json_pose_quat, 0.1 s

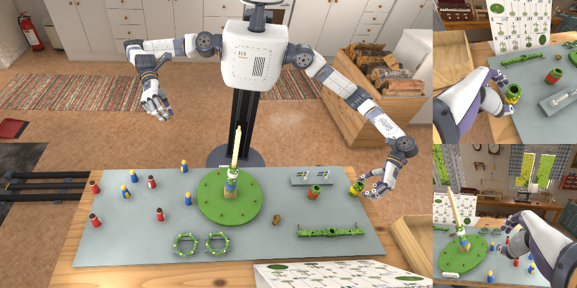R 540 -266 314, 29 60 -74, 94 -3 35, 36, tips 15 21 125, 23 72 126, 6 73 126, -10 40 66, -21 39 60. L 529 526 71, 7 -63 -77, -99 -11 0, 51, tips 15 -14 124, 24 -80 126, 6 -80 125, -10 -40 66, -22 -39 59. Base. Camera 1194 5 891, -68 -9 -72, -18 98 4
{"right": {"position": [0.540, -0.266, 0.314], "rotation": [0.100, -0.630, -0.690, -0.343], "gripper": 0.036, "thumb": [0.015, 0.021, 0.125], "index": [0.023, 0.072, 0.126], "middle": [0.006, 0.073, 0.126], "ring": [-0.010, 0.040, 0.066], "little": [-0.021, 0.039, 0.060]}, "left": {"position": [0.529, 0.526, 0.071], "rotation": [0.227, 0.702, -0.626, 0.252], "gripper": 0.051, "thumb": [0.015, -0.014, 0.124], "index": [0.024, -0.080, 0.126], "middle": [0.006, -0.080, 0.125], "ring": [-0.010, -0.040, 0.066], "little": [-0.022, -0.039, 0.059]}, "base": [0.000, 0.000, 0.000]}

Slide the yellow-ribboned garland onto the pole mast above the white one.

{"right": {"middle": [0.007, 0.073, 0.125], "ring": [-0.010, 0.040, 0.065]}, "left": {"position": [0.530, 0.517, 0.061], "rotation": [0.227, 0.702, -0.626, 0.253], "gripper": 0.042, "thumb": [0.015, -0.019, 0.124], "index": [0.024, -0.075, 0.126], "middle": [0.006, -0.075, 0.125], "little": [-0.021, -0.039, 0.058]}}
